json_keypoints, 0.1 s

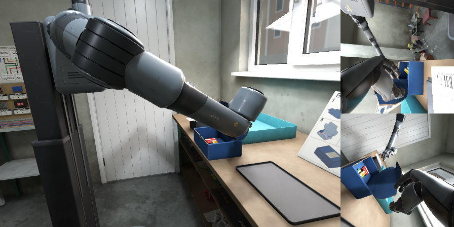R 606 -173 999, 57 42 -70, -9 88 46, 39, tips 16 19 124, 26 75 125, 6 75 125, -13 40 67. L 553 234 940, 49 -54 -68, 57 79 -21, 37, tips 17 -20 123, 26 -74 124, 6 -74 124, -13 -40 66. Base. Camera 274 -785 1192, 10 97 -23, 99 -12 -6
{"right": {"points": [537.6, -223.4, 1083.4, 608.9, -199.1, 985.5, 603.7, -146.8, 1012.5], "thumb": [16.5, 19.1, 123.7], "index": [26.1, 74.9, 124.7], "middle": [5.6, 74.6, 124.8], "ring": [-13.1, 40.3, 66.8]}, "left": {"points": [493.9, 298.3, 1021.6, 569.5, 256.1, 933.8, 536.8, 211.0, 945.9], "thumb": [16.6, -20.2, 123.2], "index": [26.0, -73.7, 124.3], "middle": [5.6, -73.9, 124.5], "ring": [-13.1, -40.3, 66.3]}, "base": [0.0, 0.0, 0.000]}

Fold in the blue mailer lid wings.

{"right": {"points": [543.8, -232.5, 1061.1, 628.3, -198.3, 977.7, 607.4, -147.0, 998.5], "index": [26.0, 74.9, 124.6], "ring": [-13.2, 39.8, 66.7]}, "left": {"points": [495.4, 320.6, 1006.1, 584.2, 266.3, 939.7, 543.3, 224.9, 944.5], "thumb": [16.6, -19.3, 123.2], "index": [25.9, -74.2, 124.3], "middle": [5.6, -74.3, 124.5], "ring": [-13.3, -40.3, 66.4]}}
